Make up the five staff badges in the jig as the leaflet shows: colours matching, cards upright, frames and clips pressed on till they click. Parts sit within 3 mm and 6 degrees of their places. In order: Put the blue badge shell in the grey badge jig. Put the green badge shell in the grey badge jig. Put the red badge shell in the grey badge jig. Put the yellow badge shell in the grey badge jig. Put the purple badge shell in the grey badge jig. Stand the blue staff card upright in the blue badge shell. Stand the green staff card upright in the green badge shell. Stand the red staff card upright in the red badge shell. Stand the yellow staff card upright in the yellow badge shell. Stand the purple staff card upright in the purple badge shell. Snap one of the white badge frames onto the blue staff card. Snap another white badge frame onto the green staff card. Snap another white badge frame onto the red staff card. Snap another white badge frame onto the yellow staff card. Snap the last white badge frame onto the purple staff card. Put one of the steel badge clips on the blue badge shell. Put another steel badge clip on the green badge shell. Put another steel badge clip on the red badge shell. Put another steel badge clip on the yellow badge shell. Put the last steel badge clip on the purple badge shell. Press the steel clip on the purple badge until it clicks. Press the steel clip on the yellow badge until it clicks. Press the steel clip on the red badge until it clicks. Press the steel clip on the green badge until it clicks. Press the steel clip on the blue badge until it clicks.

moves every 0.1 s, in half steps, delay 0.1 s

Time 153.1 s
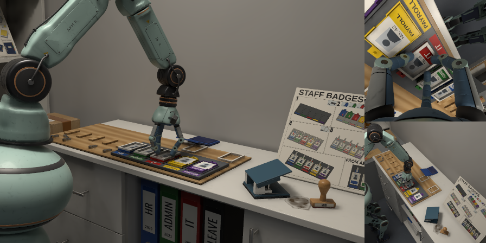C513 R485605595490599487403493523043t500465646i518511644m474521646e446472581

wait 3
Rt500506498i502501500m506493497
Rt500501499i508504502m500496499
Rt500496500i515508503m494500500
Rt500494501i515509503m491501501
Rt500493501m490501501
Rt500493500i505503500m494500500
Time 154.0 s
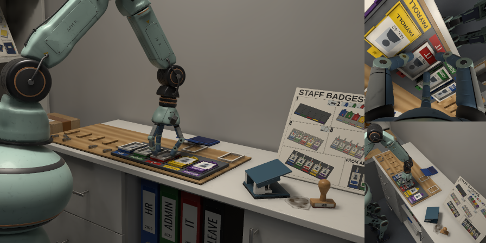C513 R485605595490599487403493523059t500462646i532519647m468521647e446472581

Rt500495500
Rt500499500
Rt500501500
Rt500502500
R500498500
R499496497
R499494497
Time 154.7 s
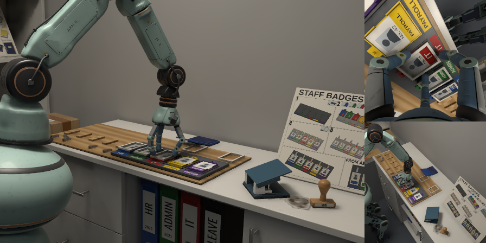C513 R485605595489599487403493523066t500458647i535520646m464521646e446472581

R499490497
R500480500
R500470500
R507470511499498502500
R521478531497498503500
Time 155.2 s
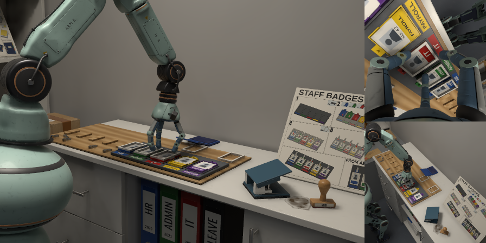C513 R485598596489599487403492522066t500459647i535521646m464521646e444469579

R539490552494496504500
R554498570494494506500
R560500578495494507500
R560500582495494507500
R559504580494494506500
